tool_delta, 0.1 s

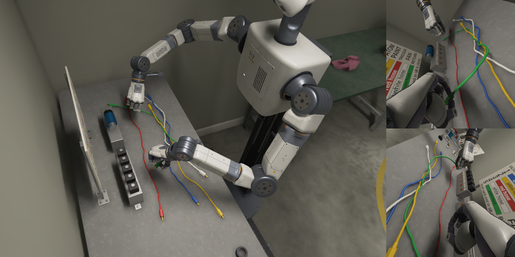R -191 944 902, -21 98 -3, 13 -1 -99, 0, tips 17 42 107, 19 51 108, 6 43 72, -10 40 64, -21 39 58. L -60 946 586, -22 95 -22, 67 -2 -74, 3, tips 17 -34 106, 20 -58 107, 6 -46 62, -10 -43 56, -22 -42 50. Base. Camera 1026, 7 76 64, 100 -9 0

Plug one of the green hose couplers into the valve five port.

R500500499500500500500t502508495i502493496m500500497r500500497l501500499 L501500499500500500497t502483490i502516492m500500500r500500500l500500500 B500500500
